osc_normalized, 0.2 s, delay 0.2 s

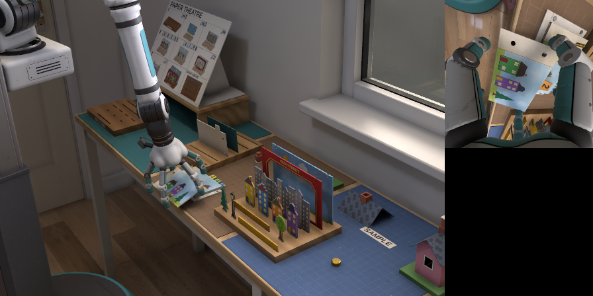R 272 -410 39, 21 -3 -98, 69 -70 17, 150, tips 0 -83 147, 80 -26 146, 48 67 147, -49 68 146, -79 -25 146. Base. Camera -622 -1700 929, 57 69 -45, 75 -65 -5

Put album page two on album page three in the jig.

[0.006, -0.002, 0.016, 0.010, 0.061, 0.001, -0.71, 0.000, 0.000, 0.000, 0.000, 0.000, 0.000, 0.000, 0.000, 0.000, 0.000, 0.000, 0.000, 0.000, 0.000, 0.000, 0.000, 0.000, 0.000]
